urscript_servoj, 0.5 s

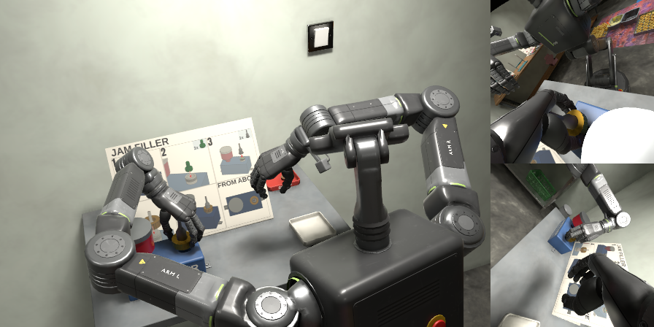R joints 130 34 -91 116 97 -59 8, 441 -8 194, 28 -9 -96, 28 96 0, 32, tips 15 23 124, 21 71 126, 4 71 125, -13 71 122, -28 73 109. L joints 112 42 -94 74 134 -105 -100, 495 230 111, 0 -1 -100, 74 67 0, 45, tips 14 -16 124, 23 -77 126, 6 -76 125, -10 -43 56, -22 -42 51. Torso joints 171. Base. Camera -511 521 955, 77 -37 -53, -47 -88 -7
servoj([2.2640, 0.6009, -1.5881, 2.0161, 1.6918, -1.0340, 0.1341]) # right
rq_move(169) # right
set_thumb([0.015, 0.023, 0.124]) # right
set_index([0.021, 0.071, 0.126]) # right
set_middle([0.004, 0.071, 0.125]) # right
set_ring([-0.013, 0.071, 0.122]) # right
set_little([-0.028, 0.073, 0.109]) # right
servoj([1.9600, 0.7392, -1.6417, 1.2832, 2.3399, -1.8284, -1.7451]) # left
rq_move(135) # left
set_thumb([0.014, -0.016, 0.124]) # left
set_index([0.023, -0.077, 0.126]) # left
set_middle([0.006, -0.076, 0.125]) # left
set_ring([-0.010, -0.043, 0.056]) # left
set_little([-0.022, -0.042, 0.051]) # left
set_torso([0.171])
set_base([0.000, 0.000, 0.0000])

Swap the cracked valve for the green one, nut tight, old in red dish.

servoj([2.2612, 0.6010, -1.5900, 2.0163, 1.6898, -1.0321, 0.1340]) # right
rq_move(168) # right
set_ring([-0.013, 0.072, 0.122]) # right
set_little([-0.027, 0.072, 0.109]) # right
servoj([1.9935, 0.9377, -1.6598, 1.5069, 2.3113, -1.4526, -1.2215]) # left
rq_move(116) # left
set_thumb([0.014, -0.012, 0.124]) # left
set_index([0.023, -0.080, 0.126]) # left
set_middle([0.006, -0.080, 0.126]) # left
set_base([0.000, 0.000, 0.0002])
